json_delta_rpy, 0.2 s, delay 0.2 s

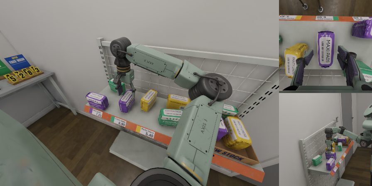R 546 311 107, 0 0 -100, -14 99 0, 73. Base. Camera 229 43 456, 66 38 -65, 50 -87 0

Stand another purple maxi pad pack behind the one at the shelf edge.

{"arm": {"position": {"x": -0.1, "y": 0.1, "z": -9.3}}}
